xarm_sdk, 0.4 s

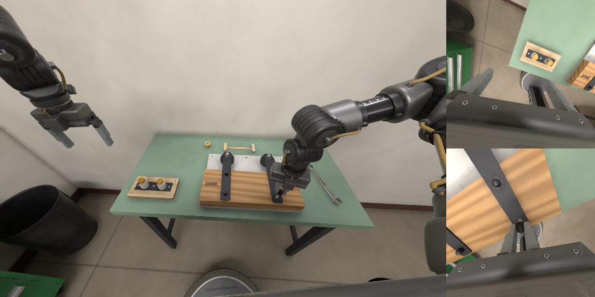R 398 -237 963, 0 0 -100, -38 -92 0, 16. L 504 383 1144, 0 0 -100, 0 -100 0, 110. Base. Camera 132 -5 1454, 71 -5 -70, -7 -100 0
right.set_servo_cartesian([397.5, -237.4, 963.0, 180.0, -0.1, -22.4])
right.set_gripper_position(124)
left.set_servo_cartesian([504.4, 383.5, 1144.4, 179.9, 0.0, 0.0])
left.set_gripper_position(850)
base.move(0.0, 0.0, 0.0)

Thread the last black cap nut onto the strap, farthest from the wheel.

right.set_servo_cartesian([396.9, -234.5, 959.7, 179.9, -0.1, -17.5])
right.set_gripper_position(71)
left.set_servo_cartesian([504.3, 382.9, 1144.9, 180.0, -0.1, 0.0])
